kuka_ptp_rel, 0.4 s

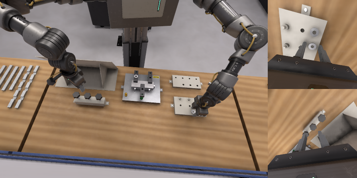R joints 108 54 -118 123 -73 2 -158, 430 -360 226, 0 0 -100, -71 -71 0, 40. L joints 83 28 -125 75 -52 3 40, 562 300 31, 0 0 -100, 98 -18 0, 42. Torso joints 880. Base. Camera 811 -139 857, -47 8 -88, 11 99 3

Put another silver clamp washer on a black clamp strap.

L: GRIP(0.0)
